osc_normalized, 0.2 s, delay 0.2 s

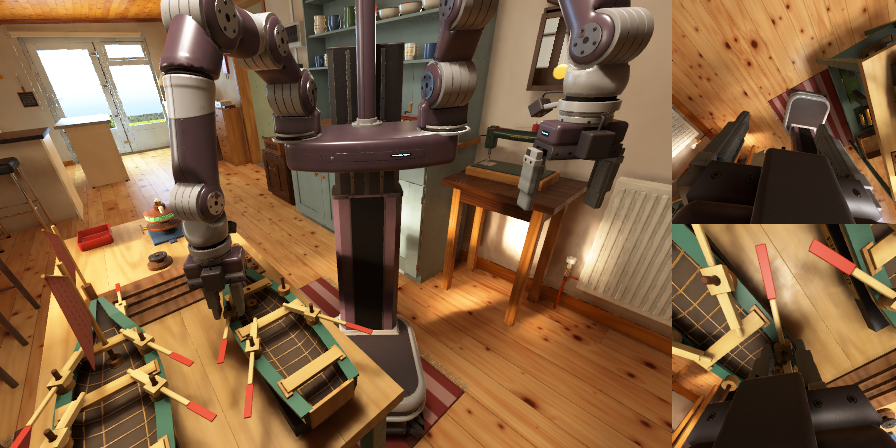R 440 -291 121, 0 0 -100, 22 -98 0, 32. L 405 287 309, 0 0 -100, 0 -100 0, 94. Base. Camera 872 -42 519, -89 -7 -46, -4 100 -6

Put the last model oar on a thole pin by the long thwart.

[-0.001, 0.000, 0.079, 0.000, 0.000, 0.000, 0.31, 0.000, 0.000, 0.000, 0.000, 0.000, 0.000, -1.00, 0.000, 0.000, 0.000]
